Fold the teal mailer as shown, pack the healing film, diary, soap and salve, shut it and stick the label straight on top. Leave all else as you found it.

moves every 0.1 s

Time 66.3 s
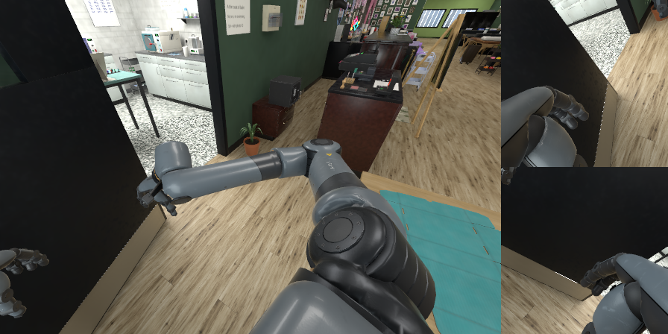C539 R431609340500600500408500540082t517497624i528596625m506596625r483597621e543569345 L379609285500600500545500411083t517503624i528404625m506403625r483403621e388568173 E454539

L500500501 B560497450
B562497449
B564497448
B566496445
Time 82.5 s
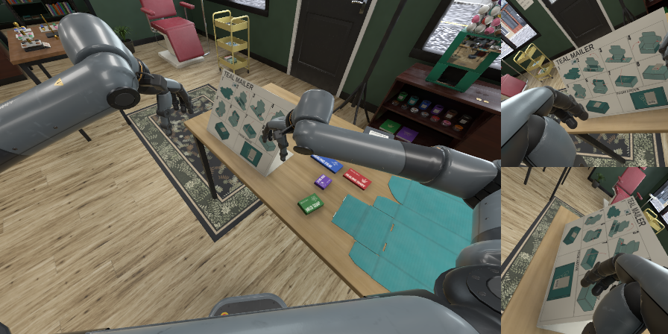C550 R519605361500600500456500590082t517497624i528596625m506596625r483597621e606565294 L450573353500600500476500403083t517503624i528404625m506403625r483403621e380553265 E494550

B514499416
B515499414
B515499414
B515499414
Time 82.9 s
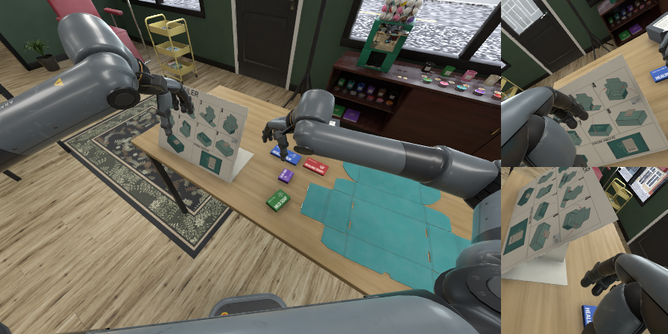C550 R520605361500600500455500590082t517497624i528596625m506596625r483597621e606565294 L450573353500600500476500403083t517503624i528404625m506403625r483403621e380553265 E494550

B515499414
B515499413
B514499413
B514498415
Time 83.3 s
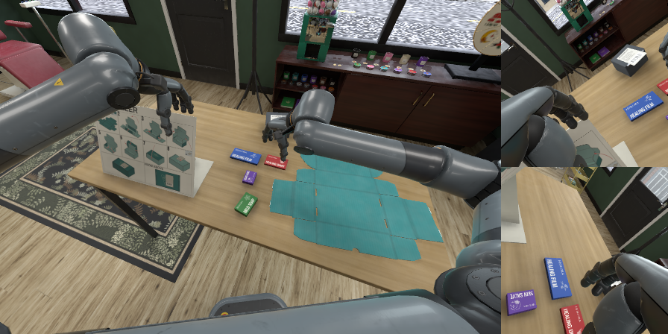C550 R520605361500600500455500590082t517497624i528596625m506596625r483597621e606565294 L450573353500600500476500403083t517503624i528404625m506403625r483403621e380553265 E494550

B514498417
B514499420
B514499422
B513499424
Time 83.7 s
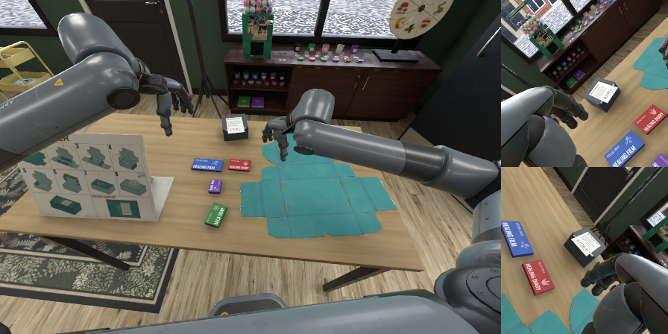C550 R520605361500600500455500590082t517497624i528596625m506596625r483597621e606565294 L450573353500600500476500403083t517503624i528404625m506403625r483403621e380553265 E494550

B513499426
B512499431
B511499434
B511499437
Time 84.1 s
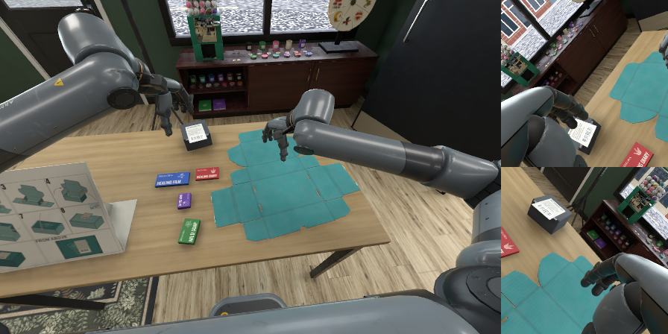C550 R519605361500600500455500590082t517497624i528596625m506596625r483597621e607565294 L450573353500600500476500403083t517503624i528404625m506403625r483403621e380553266 E494550

R499499499 B510499441
B509499445
B509499450
L499499499 B508499454
